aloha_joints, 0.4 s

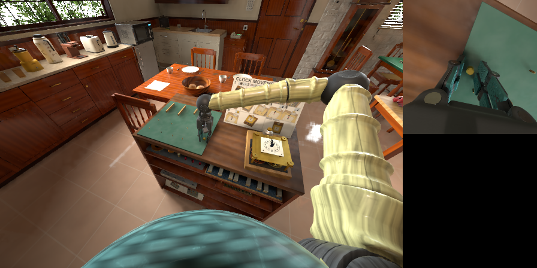R joints 104 38 67 113 -85 -73 95, 665 -90 29, -1 0 -100, 39 92 0, 30. Torso joints 609. Base. Camera 131 -10 609, 70 -8 -71, -11 -99 0
[1.815, 0.666, 1.176, 1.974, -1.476, -1.277, 1.655, 0.27, 0.609, 0.000, 0.000, 0.000]

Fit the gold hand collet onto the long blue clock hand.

[1.815, 0.665, 1.177, 1.973, -1.474, -1.277, 1.655, 0.04, 0.609, 0.000, 0.000, 0.000]
